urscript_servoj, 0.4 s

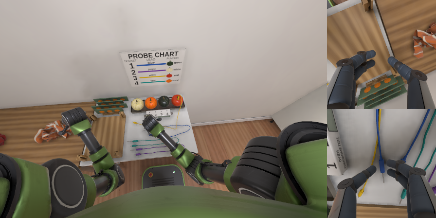R joints -42 2 102 159 68 35, 451 62 904, 2 4 -100, -99 -16 -2, 21, tips 0 -20 146, 12 18 146, -12 19 147. L joints 28 2 125 150 84 25, 419 493 1044, 0 20 -98, 45 88 18, 26, tips 0 22 145, 12 -21 147, -12 -21 147. Torso joints 709. Base. Camera 102 -5 1701, 54 -5 -84, -10 -100 0
servoj([-0.7255, 0.0433, 1.7778, 2.7768, 1.1914, 0.6048]) # right
rq_move(212) # right
set_thumb([0.000, -0.020, 0.146]) # right
set_index([0.012, 0.018, 0.146]) # right
set_middle([-0.012, 0.019, 0.147]) # right
servoj([0.4928, 0.0299, 2.1774, 2.6189, 1.4701, 0.4285]) # left
rq_move(203) # left
set_thumb([0.000, 0.022, 0.145]) # left
set_index([0.012, -0.021, 0.147]) # left
set_middle([-0.012, -0.021, 0.147]) # left
set_torso([0.709])
set_base([0.000, 0.000, 0.0000])

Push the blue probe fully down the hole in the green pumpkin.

servoj([-0.7277, 0.0361, 1.7213, 2.7695, 1.1216, 0.6149]) # right
rq_move(215) # right
set_thumb([0.000, -0.017, 0.146]) # right
set_index([0.012, 0.017, 0.147]) # right
set_middle([-0.012, 0.016, 0.147]) # right
set_thumb([0.000, 0.022, 0.146]) # left
set_base([0.000, 0.000, -0.0002])
